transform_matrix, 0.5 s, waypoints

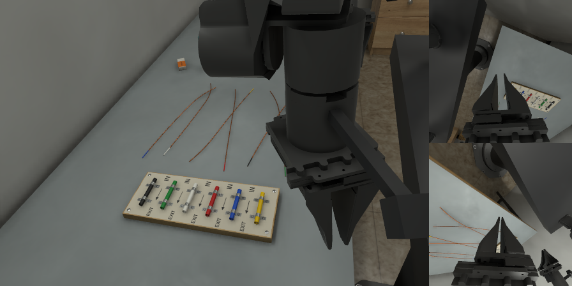R 256 -126 918, -11 40 -91, -64 67 38, 4. L 270 308 941, -7 1 -100, 87 50 -5, 14. Camera 290 520 1214, 32 -72 -61, -94 -33 -10
right matrix: -0.757 -0.643 -0.112 0.256 -0.626 0.667 0.404 -0.126 -0.185 0.377 -0.908 0.918; gripper: 0.004
left matrix: -0.495 0.866 -0.067 0.270 0.868 0.496 0.008 0.308 0.040 -0.054 -0.998 0.941; gripper: 0.014

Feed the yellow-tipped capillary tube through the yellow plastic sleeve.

right matrix: -0.279 -0.960 -0.013 0.232 -0.711 0.197 0.675 -0.176 -0.646 0.198 -0.737 0.891
left matrix: -0.374 0.925 -0.069 0.269 0.927 0.375 0.008 0.312 0.033 -0.061 -0.998 0.930
